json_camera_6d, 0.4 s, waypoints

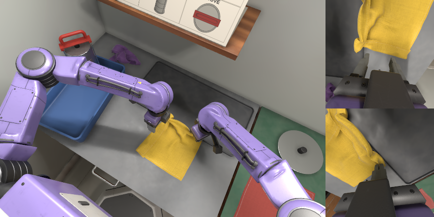R 150 118 781, -4 45 89, 88 -40 24, 2. L -24 56 762, -4 45 89, -53 75 -40, 60. Base. Camera 798, 4 -45 -89
{"right": {"position": [0.150, 0.118, 0.781], "rotation": [-0.466, -0.799, 0.381, 0.884, -0.402, 0.238], "gripper": 0.002}, "left": {"position": [-0.024, 0.056, 0.762], "rotation": [0.846, 0.491, -0.209, -0.532, 0.747, -0.399], "gripper": 0.060}, "base": [0.000, 0.000, 0.000]}

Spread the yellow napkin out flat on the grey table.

{"right": {"position": [0.150, 0.118, 0.781], "rotation": [-0.466, -0.799, 0.381, 0.884, -0.403, 0.238], "gripper": 0.000}, "left": {"position": [-0.028, 0.109, 0.780], "rotation": [0.856, 0.477, -0.201, -0.516, 0.756, -0.402], "gripper": 0.060}, "base": [0.000, 0.000, 0.000]}
